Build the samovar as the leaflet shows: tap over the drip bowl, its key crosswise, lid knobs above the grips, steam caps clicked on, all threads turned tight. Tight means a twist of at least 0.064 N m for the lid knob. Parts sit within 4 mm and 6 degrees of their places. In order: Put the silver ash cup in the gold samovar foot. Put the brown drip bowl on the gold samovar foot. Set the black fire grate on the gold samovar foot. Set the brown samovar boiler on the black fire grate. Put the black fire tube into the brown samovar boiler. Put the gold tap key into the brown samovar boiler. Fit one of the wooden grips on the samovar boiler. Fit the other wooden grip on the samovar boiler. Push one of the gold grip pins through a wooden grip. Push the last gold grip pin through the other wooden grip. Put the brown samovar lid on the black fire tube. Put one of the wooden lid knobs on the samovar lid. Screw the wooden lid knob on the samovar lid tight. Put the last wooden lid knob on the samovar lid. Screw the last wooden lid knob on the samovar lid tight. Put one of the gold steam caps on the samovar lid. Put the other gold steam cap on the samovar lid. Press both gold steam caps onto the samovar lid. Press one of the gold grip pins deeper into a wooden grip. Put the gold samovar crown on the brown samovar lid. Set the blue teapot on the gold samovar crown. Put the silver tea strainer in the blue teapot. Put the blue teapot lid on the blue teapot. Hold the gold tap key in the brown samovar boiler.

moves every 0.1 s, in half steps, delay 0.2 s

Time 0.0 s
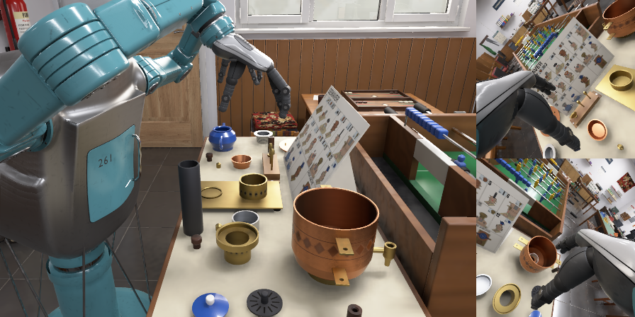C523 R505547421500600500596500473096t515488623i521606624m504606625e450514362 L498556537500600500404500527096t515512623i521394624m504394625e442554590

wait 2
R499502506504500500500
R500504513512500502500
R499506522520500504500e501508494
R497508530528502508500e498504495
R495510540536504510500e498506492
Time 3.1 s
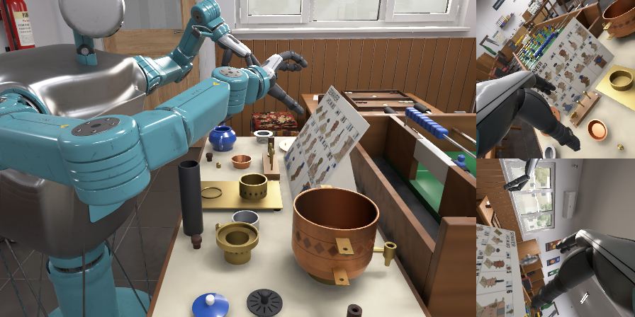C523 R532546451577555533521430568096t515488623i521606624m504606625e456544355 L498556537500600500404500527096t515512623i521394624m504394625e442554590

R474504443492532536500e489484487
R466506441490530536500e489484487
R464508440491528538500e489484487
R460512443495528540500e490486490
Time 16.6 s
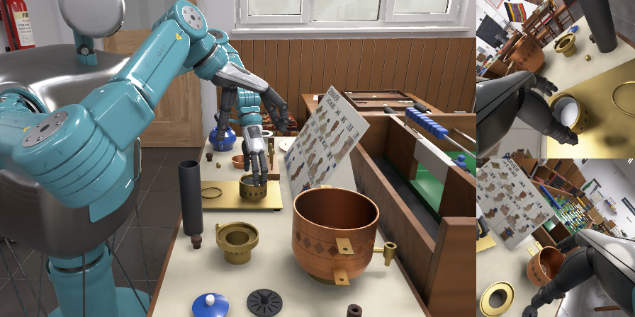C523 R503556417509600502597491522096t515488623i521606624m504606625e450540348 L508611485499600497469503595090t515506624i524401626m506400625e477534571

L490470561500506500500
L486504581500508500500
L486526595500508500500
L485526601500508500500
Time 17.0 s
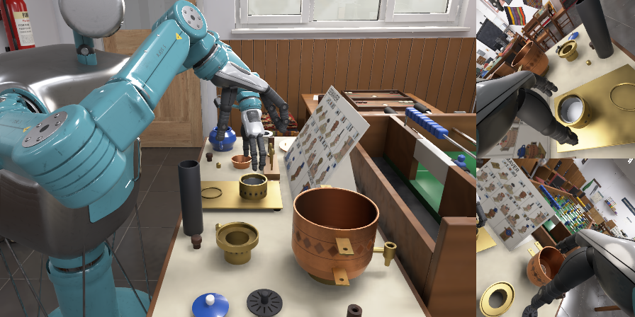C523 R503556417509600502597491522096t515488623i521606624m504606625e450540348 L506604497500600497473503596090t515506624i524401626m506400625e464541581

L485516605501508498500e407582534
L484504607503508499500e411572523
L484492607502506501500
L486480603502506501500
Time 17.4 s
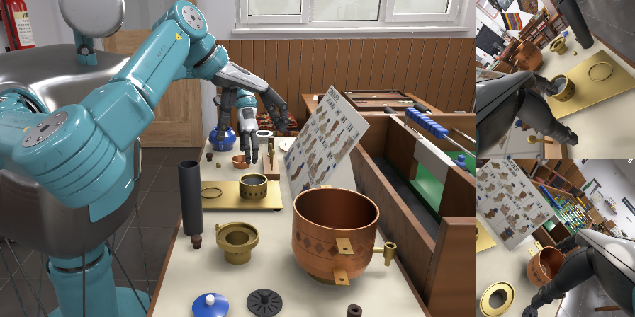C523 R503556417509600502597491522096t515488623i521606624m504606625e450540348 L503607515501600496478504598090t515506624i524401626m506400625e445558589

L487492593502508501500
L489524576502508501500
L494548549502506501500
L499558522
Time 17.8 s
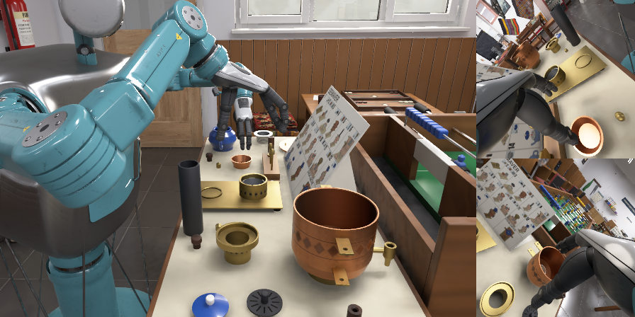C523 R503556417509600502597491522096t515488623i521606624m504606625e450540348 L500607537501600495484505599090t515506624i524401626m506400625e434567589

L499546506503502499500
L499522502
hold
hold
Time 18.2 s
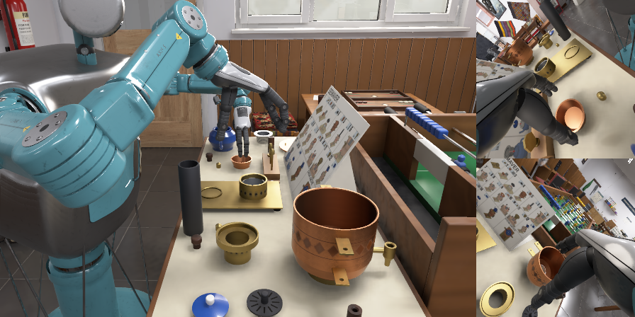C523 R503556417509600502597491522096t515488623i521606624m504606625e450540348 L499616540501600496486504599090t515506624i524401626m506400625e432569589

hold
L501518498
L502534496e504494502
L501538498500498500500
L500534500
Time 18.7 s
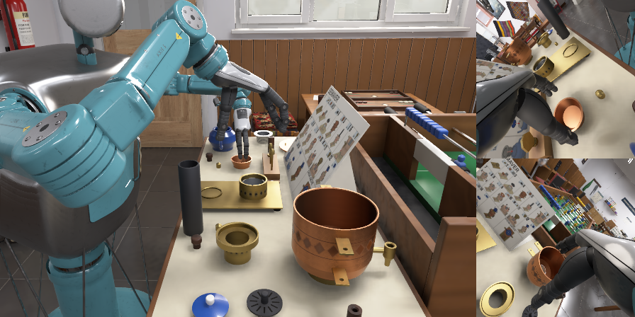C523 R503556417509600502597491522096t515488623i521606624m504606625e450540348 L500619540501600497486503599090t515506624i524401626m506400625e433568589

L500526500
L500518500
L502510501
hold
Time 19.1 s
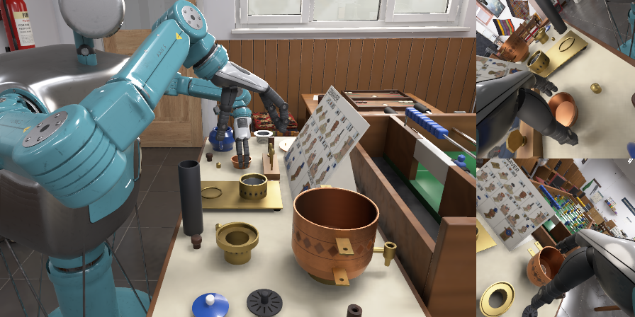C523 R503556417509600502597491522096t515488623i521606624m504606625e450540348 L500625540501600497485503599090t515506624i524401626m506400625e433569589

L500502500
hold
hold
hold
Lt500494500i500505500m500506500
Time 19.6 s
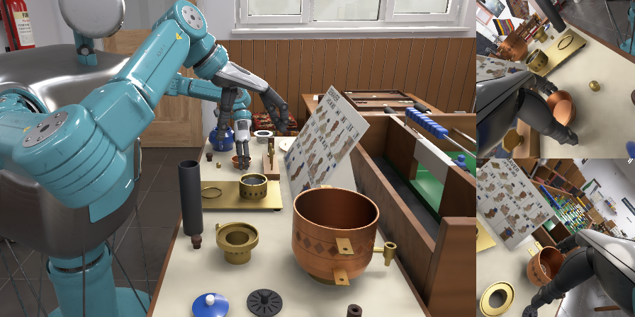C523 R503556417509600502597491522096t515488623i521606624m504606625e450540348 L500626540501600497485503599090t515505624i524401626m506401625e433569589

Lt500489500i500510500m500511500
Lt500489500i500511500m500512500
Lt500490500i500510500m500511500
Lt500497500i499500500m500502500
Lt501488500i499504500m500506500
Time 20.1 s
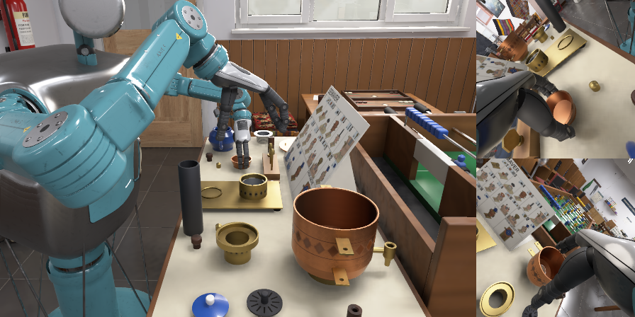C523 R503556417509600502597491522096t515488623i521606624m504606625e450540348 L500626540501600497485503599064t515493625i524414626m506414625e433569589

Lt501478498i499509500m500510499
Lt501473496i499513499m500514497
L500496500t501477496
L500492500t501479497m500514498
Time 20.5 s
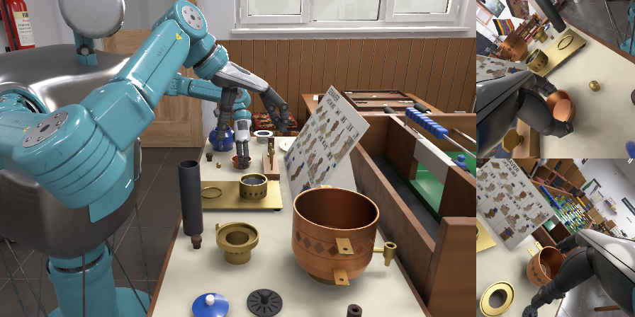C523 R503556417509600502597491522096t515488623i521606624m504606625e450540348 L500626540501600497485503599059t515488624i523415626m506414625e433569589

L500484500t500484499i500508500m500510499
L500474500t500489499i500506500m500508499
L500460500t500492500i500504500m500506499
L500450500t500494500i500503500m500505500
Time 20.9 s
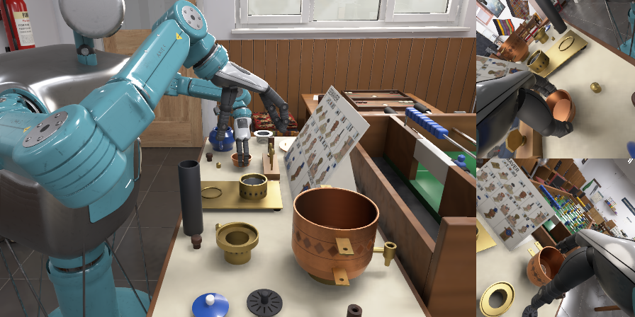C523 R503556417509600502597491522096t515488623i521606624m504606625e450540348 L500622540501600497485503599059t515489624i524416626m506415625e433569589

L500456500t499495500i500502500
L500478500m500505499
Lt500493500
Lt500492500m500506499
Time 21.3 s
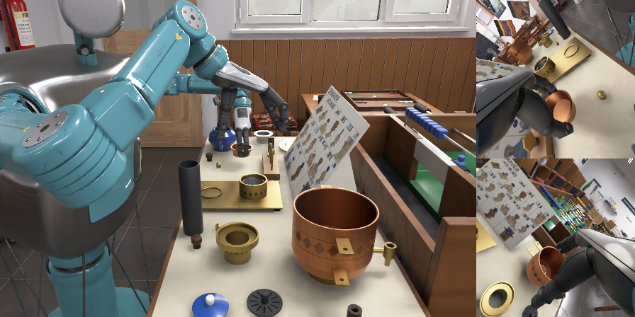C523 R503556417509600502597491522096t515488623i521606624m504606625e450540348 L500614540501600497485503599060t515491624i524415626m506415625e432569589

Lt500491500i499503500
hold
Le501520494
Le500542487
Lt500490499i500504500m500507499e500552482
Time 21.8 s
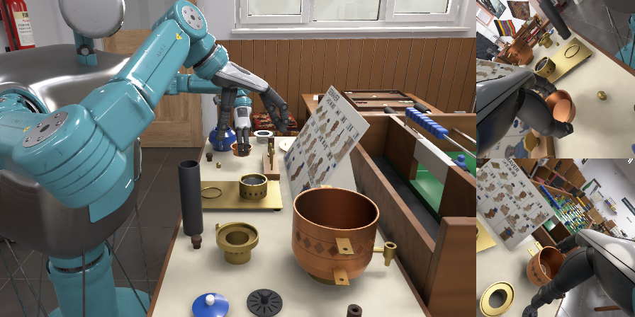C523 R503556417509600502597491522096t515488623i521606624m504606625e450540348 L500615540501600497485503599060t515490625i523415625m506415625e432570588

Le504552480
Le506554476
L500498500t500491500e508556472
Lt500493500i500503500m500505499e512556468
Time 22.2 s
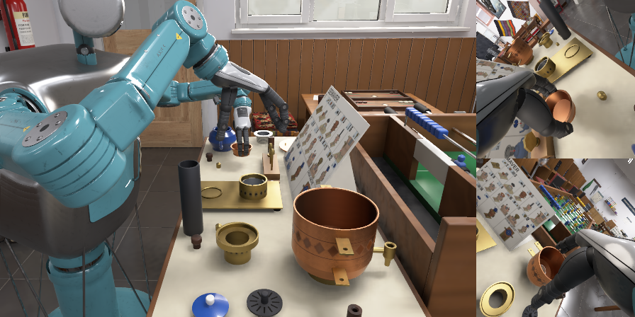C523 R503556417509600502597491522096t515488623i521606624m504606625e450540348 L500615540501600497485504599059t515490624i524415626m506415625e433581584

Lt500494500i500502500
Le506514489
hold
hold
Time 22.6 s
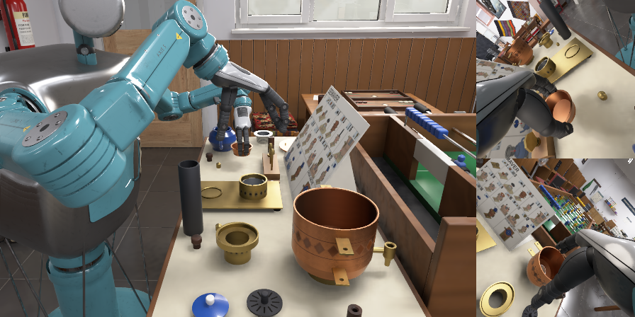C523 R503556417509600502597491522096t515488623i521606624m504606625e450540348 L500614540501600497485504599060t515490624i524415625m506415625e434589580

hold
L492498480500506500500
L485496460500512500500
L478494443500518500500
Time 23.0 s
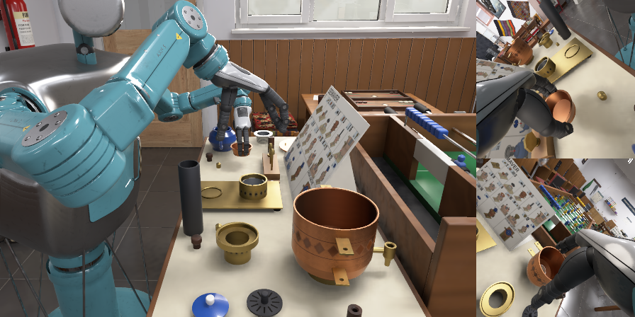C523 R503556417509600502597491522096t515488623i521606624m504606625e450540348 L499614539501600497487504599060t515490624i524415625m506415625e434589579

L471494430500524500500
L465494420500528500500
L465492413500528500500
L465488411500528500500
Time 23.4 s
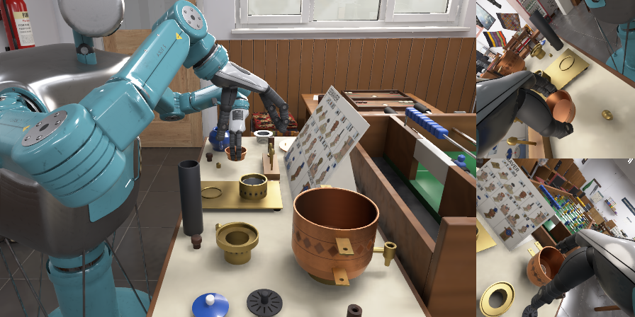C523 R503556417509600502597491522096t515488623i521606624m504606625e450540348 L492613522500600497506503600060t515490624i524415625m506415625e438588579

L465486411498530499500
L465480413498530499500
L465474413498530499500e571504472
L466470414498528499500e579520454
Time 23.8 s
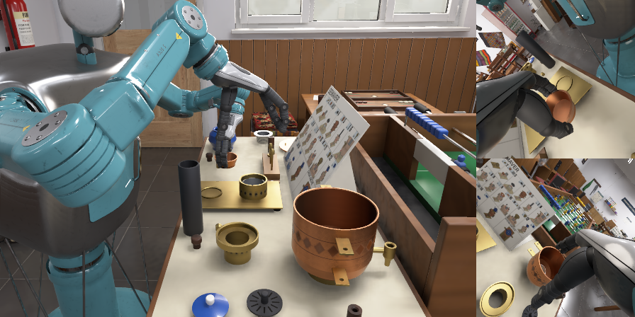C523 R503556417509600502597491522096t515488623i521606624m504606625e450540348 L486610506500600498525502597060t515490624i524415625m506415625e449586578

L467472417497528501500
L473496431497528501500
L480526449498526499500
L488546471498520499500
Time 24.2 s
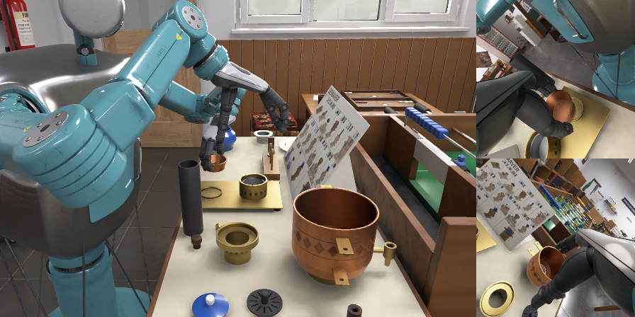C523 R503556416509600502597491522096t515488623i521606624m504606625e450540348 L478607488500600498546502589060t515490624i524415625m506415625e464591567

L497548489500512500500
L498530499
L500510500
L500500500
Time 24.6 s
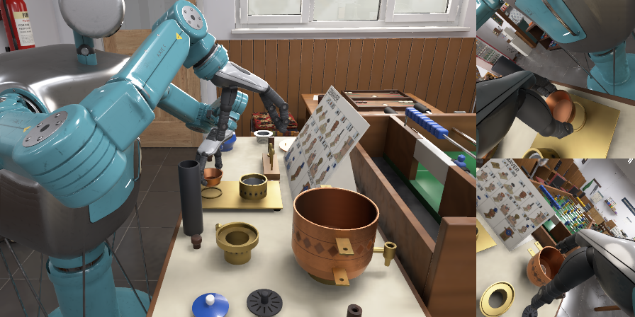C523 R503556417509600502597491522096t515488623i521606624m504606625e450540348 L477615486500600498553502585060t515490624i524415625m506415625e464595563

hold
L500502500
L501514503497500501500
L501528503
L501532503497500501500
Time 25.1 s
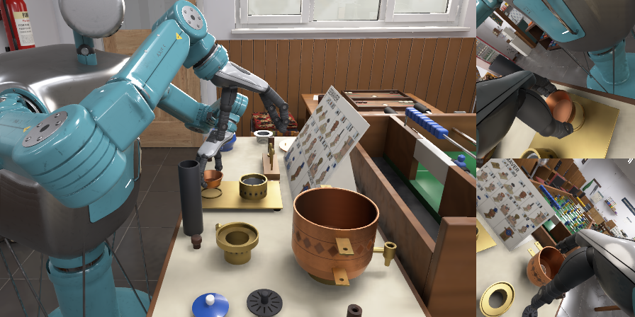C523 R503556417509600502597491522096t515488623i521606624m504606625e450540348 L477617486500600496553503585060t515490624i524415625m506415625e463595564

L500526500
L500518500
L500512500t501493500i499503500
hold
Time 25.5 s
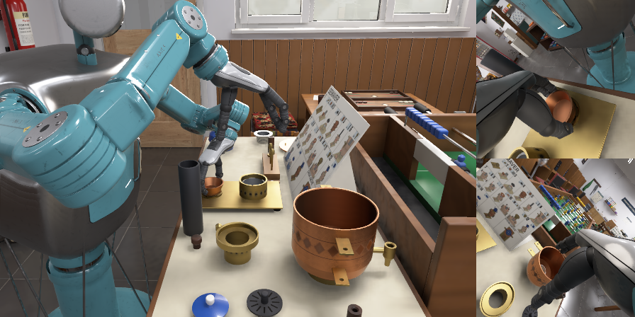C523 R503556417509600502597491522096t515488623i521606624m504606625e450540348 L477622486499600496553504585060t515490624i524415625m506415625e460597565

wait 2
L500500500
Ri501500500
Ri502500500m501500500
Ri502500500m502500500
hold
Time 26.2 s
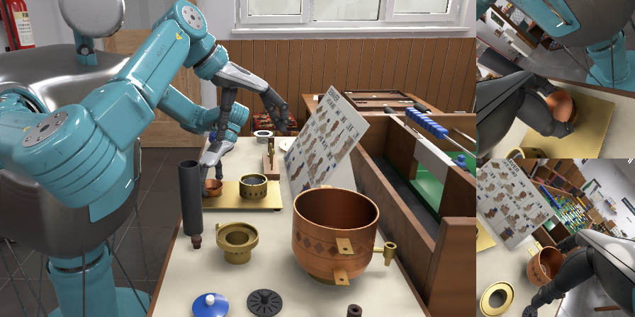C523 R503556417509600502597491522096t515488623i523606624m506606625e450540348 L477623486499600496553504585060t516490624i523415625m506415625e460597565

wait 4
R486514488500498500500t500505501i501491501m500494500 Lt500496500i500501500m500503500
R470530475502496501500t500510501i501486501m500489500 Lt500499500i500501500m500501500
R458546460501492503500t500512501i500486500m500488500 Lt500501500i500499500m500499500
R456558450499490502500t500513500i500489500m500488500e435536443 Lt500502500i500498500m500498500
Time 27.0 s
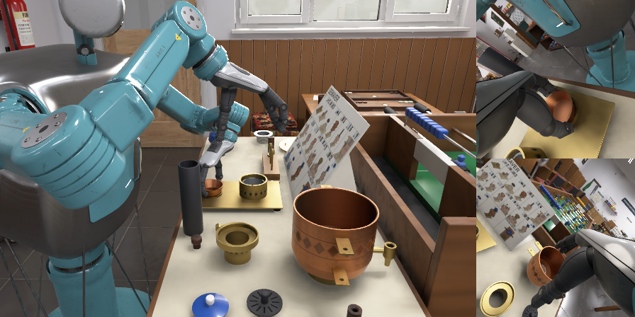C523 R500559414509600502597491523090t515493624i524596626m506601625e447543345 L477623486499600496553504585061t516491624i523415625m506415625e460597565

R462566439500490500500t500512500i500488500m500488500 Lt500502500i500497500m500497500
R472572433500490500500t500512500i500487500m500488500 L500496500t500503500i500497500m500497500
R492576430499490502500t500512500i500488500m500488500 L500478500t500509500i500492500m500492500
R513578432499488502500t500511500i500489500m500488500 L503458499500498500500t500510500i500491500m500491500
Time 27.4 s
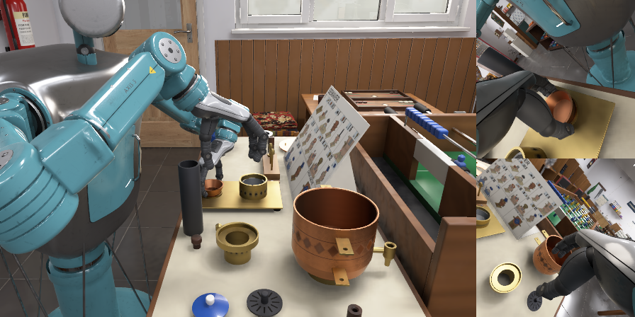C523 R493571404509600503595491529063t515507624i524583625m506587625e431551333 L477623486499600496553504585065t516493624i524413625m506412625e460597565

R534576436501488503500t500510500i500495500m500488500 L505440498500488500500
R548576444499490502500t500509500i500496500m500495500 L516432495499476502500
R557578456500490500500t500503500i500498500m501496500 L542444488499470502500
R559582466500490500500t500503500 L569466485499466502500
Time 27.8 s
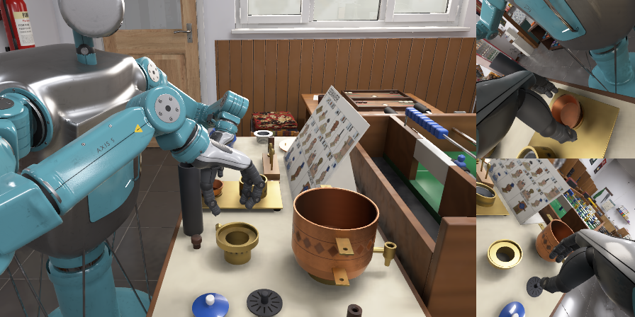C523 R497587390507600503592493537037t515520624i524571625m506572625e421559329 L478613486500600495548504588084t516503624i524404626m506403625e464593565

R547588475500490500500t500503499i500497499m500497499e512528511 L583478481499466502500e531504471
R532588487500490500500t500502500i500499500m500499500 L584480479497466501500
R514576494498494499500 L582474478497466501500
R504560500498496499500 L581470480498464499500
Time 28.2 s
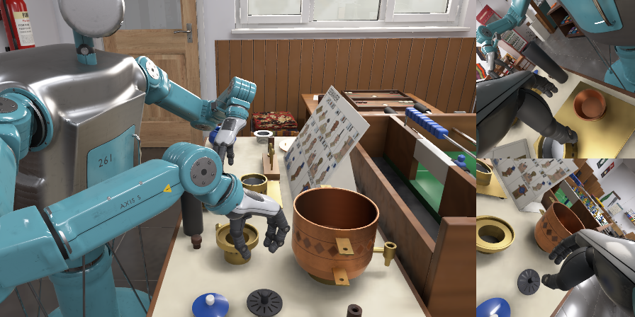C523 R507605383506600504589493544029t515524624i524568625m506569625e423566331 L493605482499600494525506597085t516503624i524403626m506403625e471593559

R500534500i500501500 L578464480498464499500
L577462479498466499500
L576462481498466499500
R500500500 L570464483496468498500
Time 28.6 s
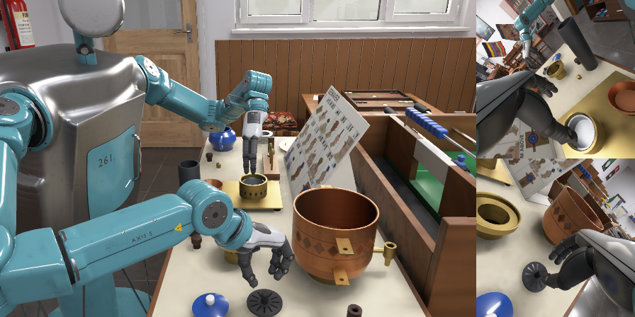C523 R509615383506600503588493547030t515524624i524569625m507569625e423569332 L510598478500600493500507600085t516503624i524403626m506403625e479590552

L560468484496472498500
L547474489498478499500
L528486494
hold
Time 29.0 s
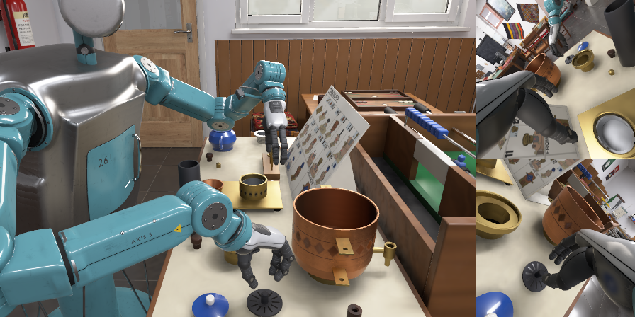C523 R509615383506600503588493547030t515524625i524570625m507569625e423569332 L524591474502600492478509597085t516503624i524403626m506403625e485586547

hold
hold
R500516500 L500500500500498500500
R501532498
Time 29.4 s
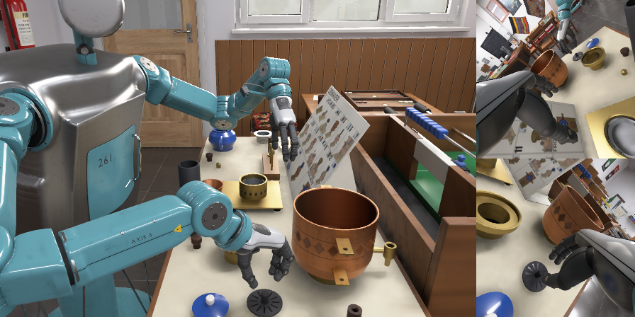C523 R509615383506600503588493547030t515524625i524570625m507569625e423569332 L526590473502600492475509597085t516503624i524403626m506403625e486586546

R503538499
R502534501
R499526502
R500518500
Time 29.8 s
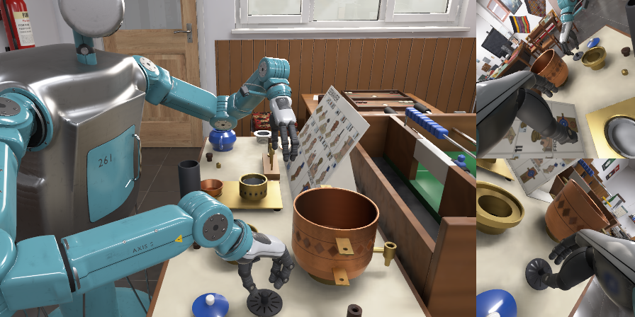C523 R509622383506600503588493547030t515524625i524570625m507569625e423572333 L526590473502600492475509596085t516503624i524403626m506403625e486586546

R500510500
R500506500
hold
hold
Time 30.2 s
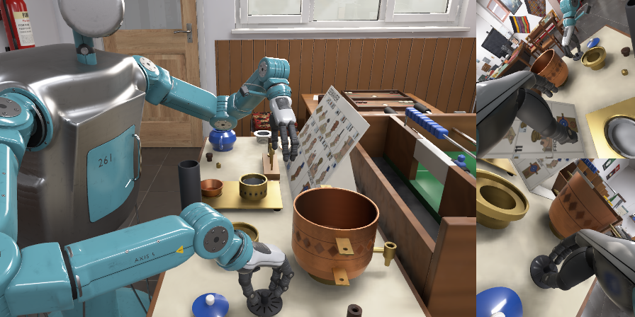C523 R509625383506600503588493547030t515524625i524570625m507569625e423573333 L526590473502600492475509596085t516503624i524403626m506403625e486586546

hold
Rt500505500i500495500m500495500
hold
Rt500505500i500495500m500495500
Rt500505500i500495500m500495500
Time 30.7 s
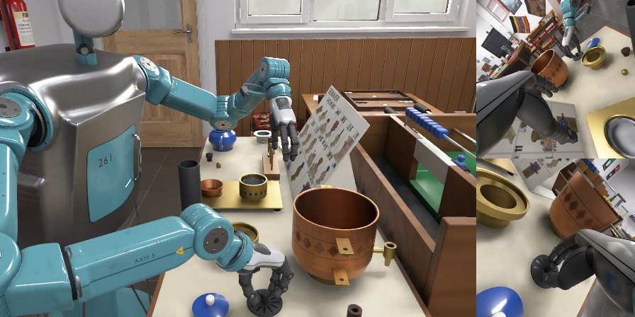C523 R509625383506600503588493547022t515528625i524565625m507565625e423573333 L526590473502600492475509596085t516503624i524403626m506403625e486586546

Rt500504500i500495500m500495500
Rt500505500i500495500m500495500
Rt500505500i500495500m500494500
Rt500505500i500496500
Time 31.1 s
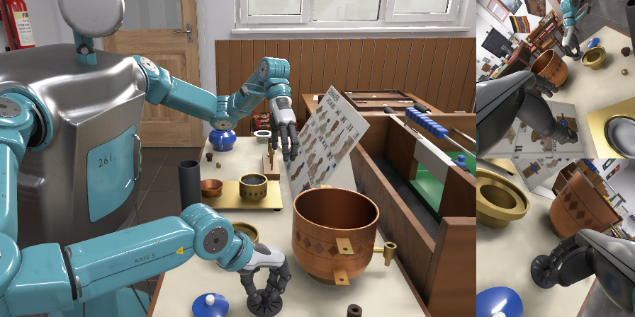C523 R509625383506600503588493547011t516534625i524560625m507559626e423573333 L526590473502600492475509596085t516503624i524403626m506403625e486586546

Rt500506498i499497499m500498499
Rt501514494i498494497m499495496
R500498500t501516494i498494497m499494496
R500492500t501513495
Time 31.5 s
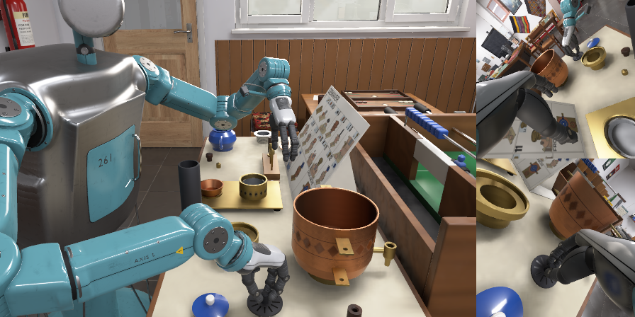C523 R509625383506600503588493547006t515536624i524558625m506557625e423573333 L526590473502600492475509596085t516503624i524403626m506403625e486586546

R500482500t502516494i499491497m500493497
R500472500t502517493m500492496
R500460500t502519493i498489496m500491496
R500450500t502518493m499491496
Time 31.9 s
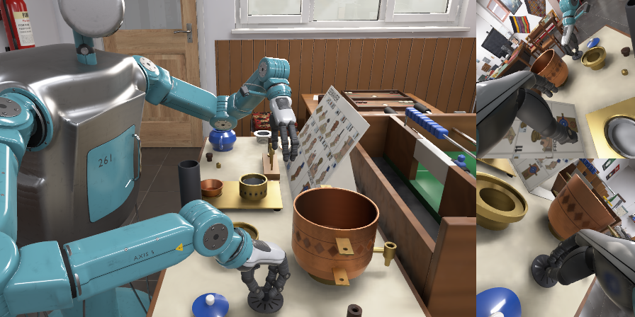C523 R509622383506600503588493547004t516538623i524558625m506557624e423572333 L526590473502600492475509596085t516503624i524403626m506403625e486586546

R500456500
R500476500t501517493
Rt501516494m500493497
hold
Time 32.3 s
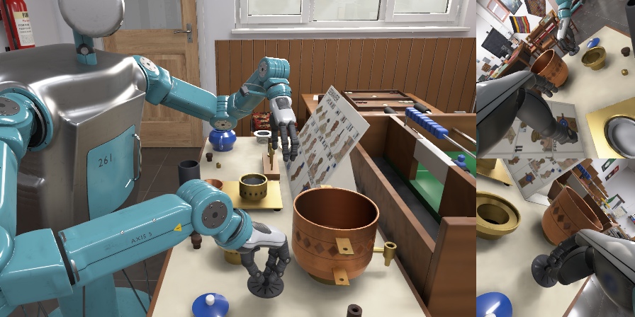C523 R509614383506600503588493547004t516538623i524558625m506556624e423569332 L526590473502600492475509596085t516503624i524403626m506403625e486586546

Rt501515494i498490496m500494497
R495492509500498500500t501514495 L502496510500498500500
R485478524502494501500 L507486529500494500500
R475462543502490501500i498491497e505480496 L514476550500488500500
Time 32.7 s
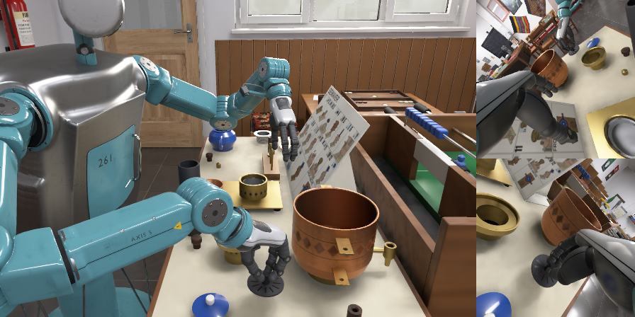C523 R508613384506600503588493548004t515538623i524558625m506556624e423569332 L526589475502600492474509596085t516503624i524403626m506403625e486586547

R467452557500486500500e510480498 L518468568500482500500
R465448570500484500500e518484505 L520464581500478500500
R463450578502482501500 L523460589500476500500
R466456586502482501500t501513495m500495498 L524458592500476500500
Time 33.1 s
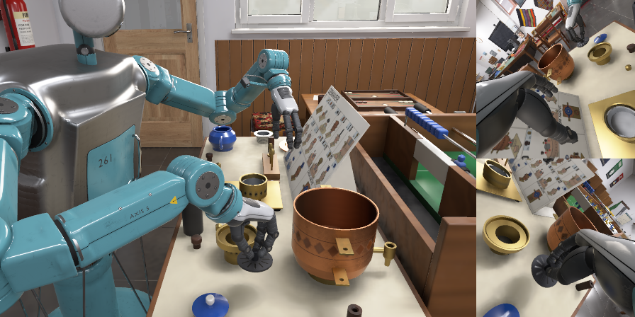C523 R501603397505600504582493556004t515538624i524558625m506556624e425566332 L530582490503600492461509592085t516503624i524403626m506403625e483582555

R469468592501482503500 L525458590501476498500
R477478599501482503500 L523462580501480498500
R482490602502482501500 L519470567502484501500
R487498602502482501500 L512480545502488501500
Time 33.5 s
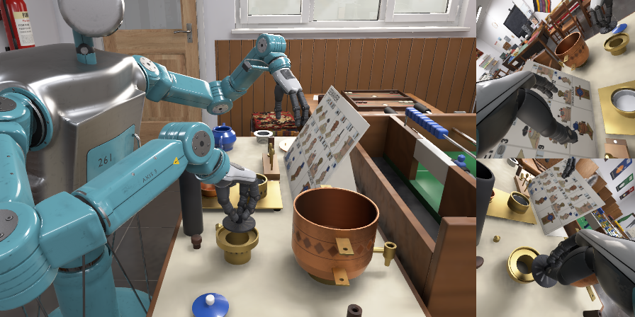C523 R495597417504600506574493567004t515538623i524558625m506556625e435565337 L535574508505600492447509584085t516503624i524403626m506403625e479575564

R491504602502482501500e565506557 L505490521
R498506603500482500500e566504564 L500498504500498500500
R504508604500482500500e564506572
R509506602502482501500e559506577
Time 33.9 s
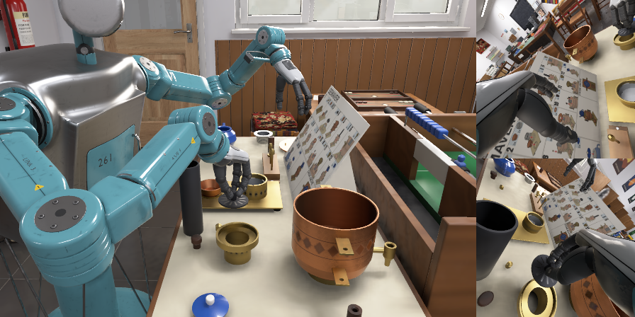C523 R494598436502600506566494575004t515538623i524558625m506556625e449566349 L536572512505600493443509582085t516503624i524403626m506403625e478573566

R514502602502482501500
R519496601502482501500
R524490599503482499500
R530486597503484499500
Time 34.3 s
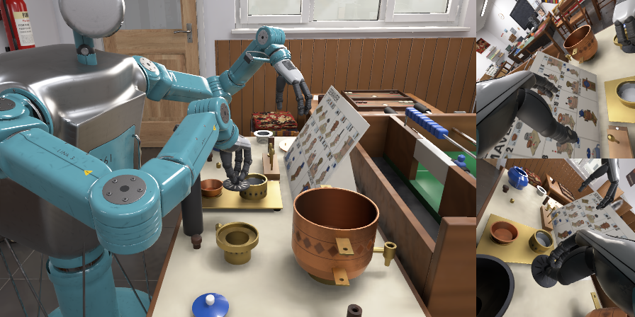C523 R497598458500600507556494583004t515538623i524558625m506556625e461567367 L536572512505600493443509582085t516503624i524403626m506403625e478573566

R535486596500484500500
R536498589500482500500e525476590
R534518577503482499500e517472575
R526538553503486499500e510480550 L500500500
